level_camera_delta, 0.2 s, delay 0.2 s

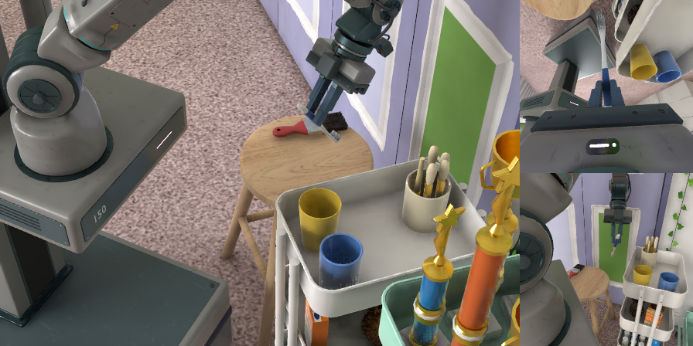R 88 973 1135, -43 86 -28, 64 7 -77, 14. Camera 1723, -1 70 71, 100 1 0

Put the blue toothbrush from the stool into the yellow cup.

R496454444483505519486
